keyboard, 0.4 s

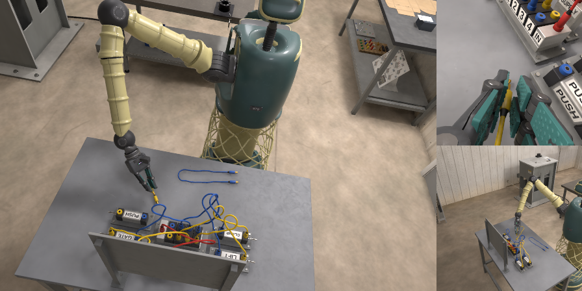R -158 1215 687, 48 70 -53, -73 -1 -68, 13. Base. Camera 1299, 9 79 61, 99 -11 0

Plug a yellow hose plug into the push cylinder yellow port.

> a14 r12 w29 i11 q12 j13 x6
